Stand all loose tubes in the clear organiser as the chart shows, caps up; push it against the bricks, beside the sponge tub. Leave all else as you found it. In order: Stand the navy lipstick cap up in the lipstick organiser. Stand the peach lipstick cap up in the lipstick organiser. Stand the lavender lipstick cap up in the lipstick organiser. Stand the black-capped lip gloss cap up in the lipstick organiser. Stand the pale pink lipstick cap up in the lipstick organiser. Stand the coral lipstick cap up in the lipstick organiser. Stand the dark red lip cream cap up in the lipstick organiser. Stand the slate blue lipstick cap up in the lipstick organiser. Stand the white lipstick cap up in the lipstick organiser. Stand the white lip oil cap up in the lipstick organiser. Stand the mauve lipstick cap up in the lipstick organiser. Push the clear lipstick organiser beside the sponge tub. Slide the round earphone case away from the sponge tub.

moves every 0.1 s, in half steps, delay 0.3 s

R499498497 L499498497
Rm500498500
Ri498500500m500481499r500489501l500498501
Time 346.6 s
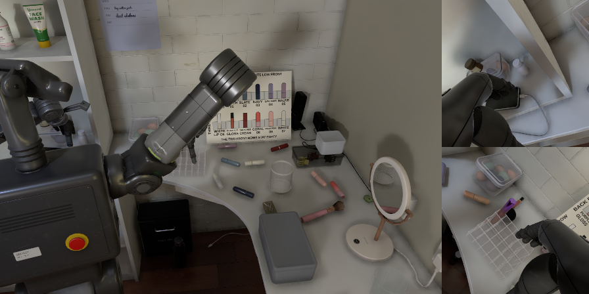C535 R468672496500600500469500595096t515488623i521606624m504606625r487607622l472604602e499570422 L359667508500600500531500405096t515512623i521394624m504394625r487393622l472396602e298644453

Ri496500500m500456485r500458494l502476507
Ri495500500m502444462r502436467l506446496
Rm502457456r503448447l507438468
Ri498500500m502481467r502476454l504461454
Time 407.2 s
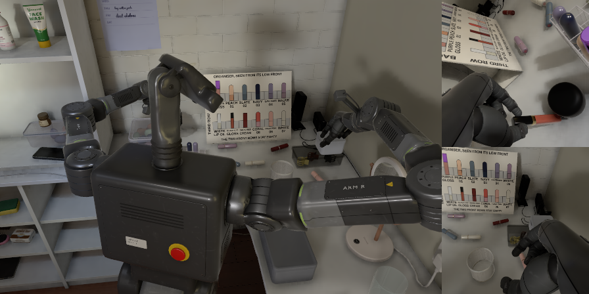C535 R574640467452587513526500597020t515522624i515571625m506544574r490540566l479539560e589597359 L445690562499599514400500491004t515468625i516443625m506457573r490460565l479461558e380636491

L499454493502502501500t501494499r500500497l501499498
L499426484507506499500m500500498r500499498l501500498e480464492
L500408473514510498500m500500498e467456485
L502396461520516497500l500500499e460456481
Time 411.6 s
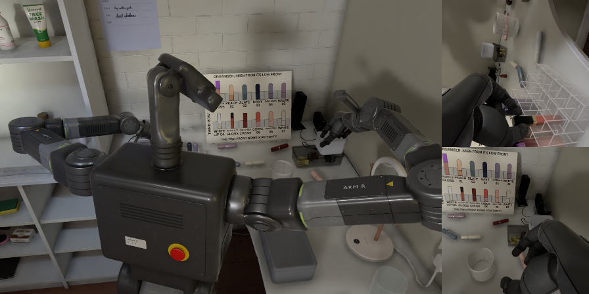C535 R574640467452587513526500597020t515522624i515571625m506544574r490540566l479539560e589596359 L452686520525580554405510530008t515471625i516439626m507456568r490459560l479459554e349636468

Lt500498500m500500502r500500502l500500502
Lr500500502
Lm499500502
Lm499500502l500500501
Lr500500501
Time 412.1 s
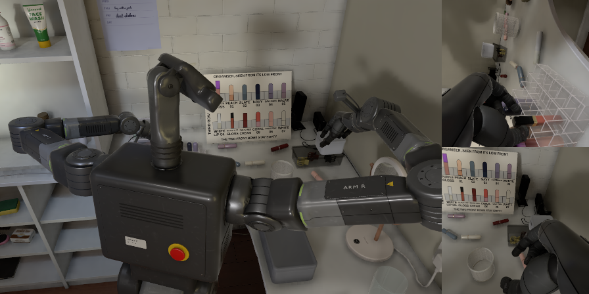C535 R574640467452587513526500597020t515522624i515571625m506544574r490540566l479539560e589596359 L452686520525580554405510530011t515471625i515435626m507456571r490460565l478460557e349636468

Lm500500502
L500488500l501501501
L500468500
L489446490t500505500i500496500
L474428473t500507500i500494500
L460418456m500501500
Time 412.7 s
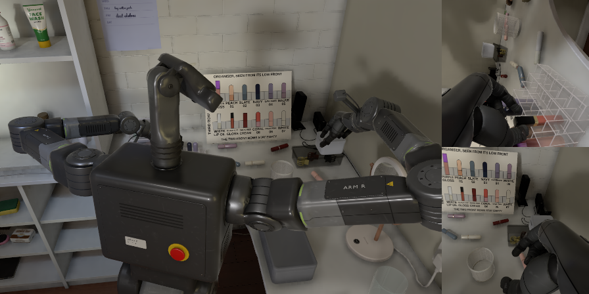C535 R574640467452587513526500597020t515522624i515571625m506544574r490540566l479539560e589596359 L452684520525580554405510530010t515471625i515435626m506456574r490460566l479460559e349635468

L453408448
L448406444
L449404442
L449406442
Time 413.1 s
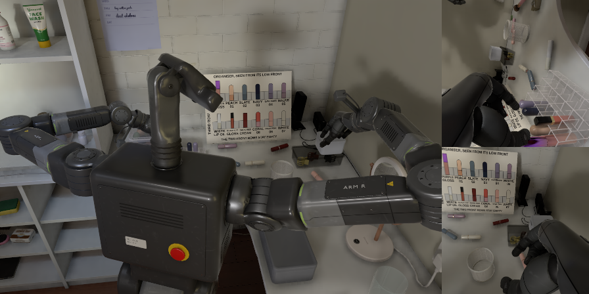C535 R574640467452587513526500597020t515522624i515571625m506544574r490540566l479539560e589596359 L446669513525580555405510529019t515477625i516430626m506456574r490460566l479461559e343631460

L448406439
L446408438
L446412436
L445416433e481508445
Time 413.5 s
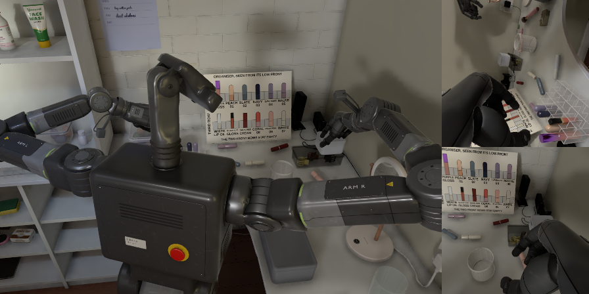C535 R574640467452587513526500597020t515522624i515571625m506544574r490540566l479539560e590596359 L436650501525580555405510529020t515478625i516429626m506457574r490460566l479461559e336628446

L445420428e486516450
L443424423e489522452
L441430418
L441446418
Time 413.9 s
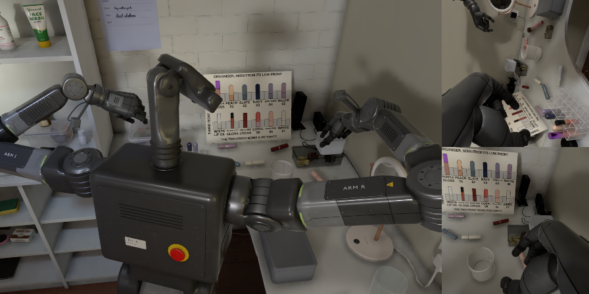C535 R574640467452587513526500597020t515522624i515571625m506544574r490540566l479539560e589597359 L425634488525580555405510529020t515478625i516429626m506457574r490460566l479461559e332629434

L447464420
L458482433
L470494453
L483500473
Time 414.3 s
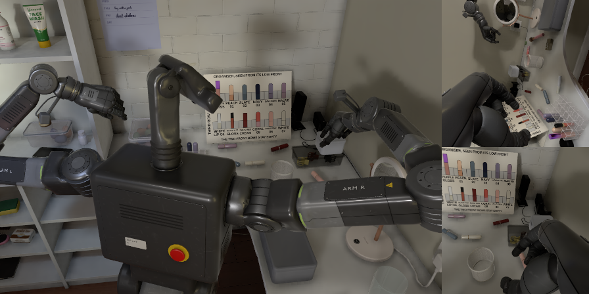C535 R574639467452587513526500597020t515522624i515571625m506544574r490540566l479539560e589597359 L414623471525579555405510529020t515478625i516429626m506457574r490460566l479461559e331634423

hold
hold
hold
hold
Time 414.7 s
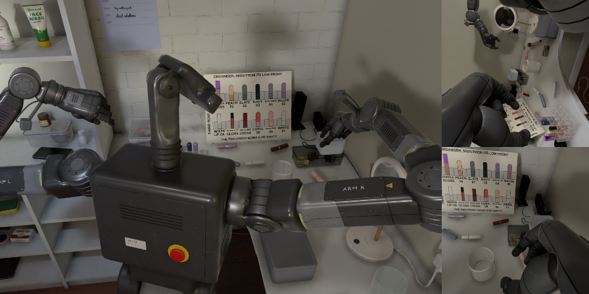C535 R574639466452587513526500597020t515522624i515571625m506544574r490540566l479539560e589597359 L410623464525580555405510530020t515478625i516429626m506457574r490460566l479461559e331638417

hold
L500500504
hold
L502500505
hold
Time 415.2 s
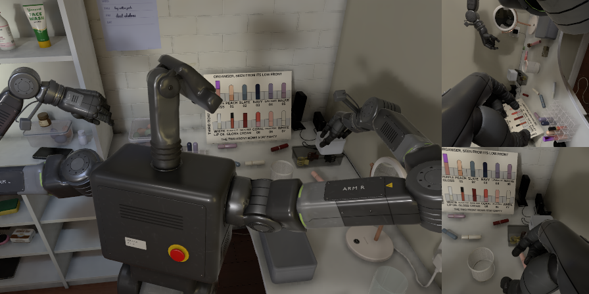C535 R574639467452587513526500597020t515522624i515571625m506544574r490540566l479539560e589597359 L410623464525580554405510530020t515478625i516429626m506457574r490460566l479461559e331638417

L501500503
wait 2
B504507500
B510520500
B517534500
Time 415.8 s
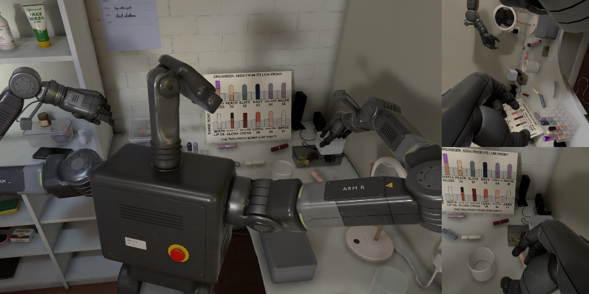C535 R574640467452587513526500597020t515522624i515571625m506544574r490540566l479539560e589597359 L410623465526580554405510530020t515478625i516429626m506457574r490460566l479461559e331638417

B522545500
B525551500
B525552500
B524548501
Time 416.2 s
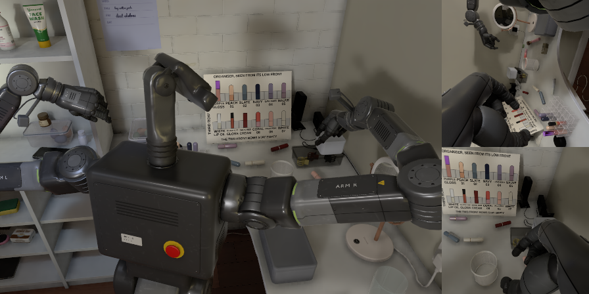C535 R566640473452587513526500597020t515522624i515571625m506544574r490540566l479539560e579596369 L403622472525580555405510530020t515478625i516429626m506457574r490460566l479461559e320638426

B520540501
B514528500
B507514500
hold
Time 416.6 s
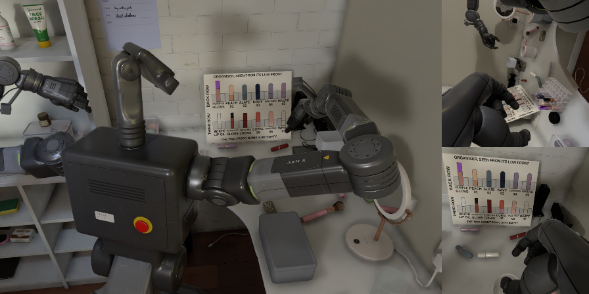C535 R547639490452587513526500597020t515522624i515571625m506544574r490540566l479539560e562597383 L383623488526580554405511529020t515478625i516429626m506457574r490460566l479461559e303638441

hold
hold
hold
hold
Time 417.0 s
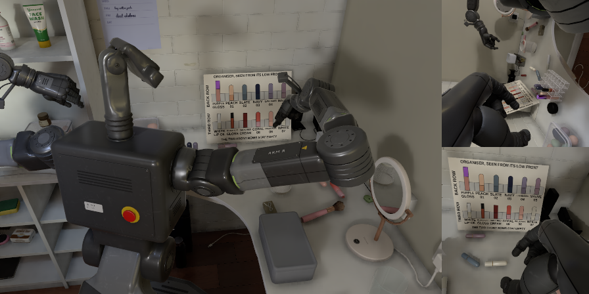C535 R543640494452587513526500597020t515522624i515571625m506544574r490540566l479539560e559597386 L379623492526580554405510530020t515478625i516429626m506457574r490460566l479461559e300637445

hold
hold
hold
R518504500500502500500t500503500i500499500
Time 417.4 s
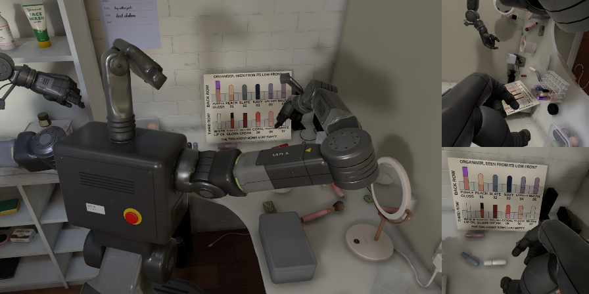C535 R543639494452587513526500597020t515522624i515571625m506544574r490540566l479539560e559597386 L380623491525580554405510529020t515478625i516429626m506457574r490460566l479461559e300638444

R536512501500506500500t501507499i501494499m500500499r500500499l500500499
R555534499498516499500t500502500i500499500m500500501r500500501l501500500
R563556497499526497500m500500501r500500501l501500500
R563572497497534496500m500500501r500500501l500500501
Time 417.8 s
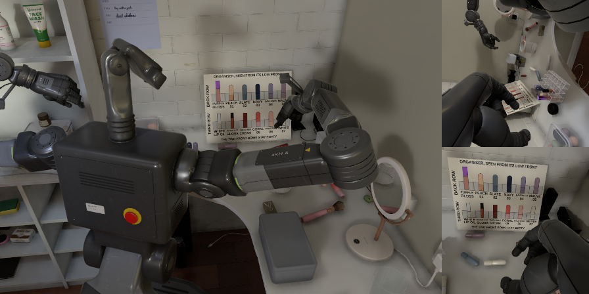C535 R545640494452587513527500596019t515523624i515571625m506544574r490540566l479539560e559598386 L380623491525580554405510529020t515478625i516429626m506457574r490460566l479461559e300638444

R556576496498540495500e479452510
R549576496497542496500t500499500e475434530
R547574497497542496500
R544574498496540495500
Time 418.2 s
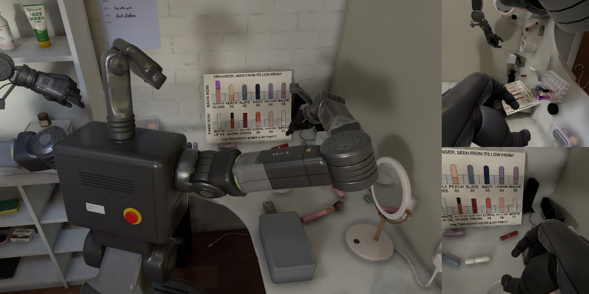C535 R555649493455587520540500591017t515525624i515570625m506544575r490540566l479539560e558597385 L380623491525580554405510529020t515478625i516429626m506457574r490460566l479461559e300638444

R542574497496540495500
R539572498497540496500
R541572499497540496500e454442684
R545578501496540495500e473488664
